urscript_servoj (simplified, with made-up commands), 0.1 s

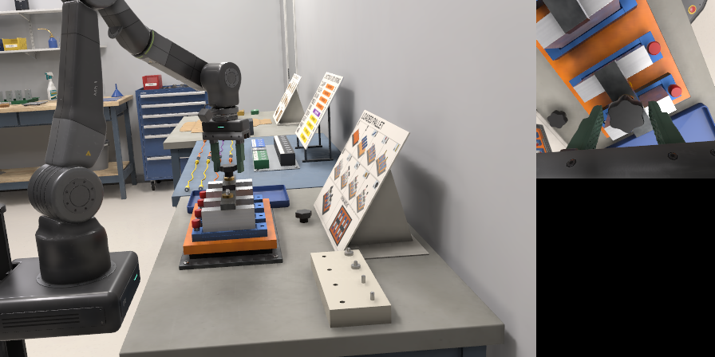R joints -44 21 97 0 62 159, 396 236 156, 0 0 -100, -90 43 0, 55. Torso joints 455. Base. Camera 449 -1183 454, 3 97 -23, 100 -4 -6
servoj([-0.7709, 0.3736, 1.6880, -0.0018, 1.0781, 2.7824])
rq_move(128)
set_torso([0.455])
set_base([0.000, 0.000, 0.0000])

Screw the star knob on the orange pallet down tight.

servoj([-0.7710, 0.3744, 1.6884, -0.0020, 1.0776, 2.7127])
rq_move(126)
set_base([0.000, 0.000, 0.0004])
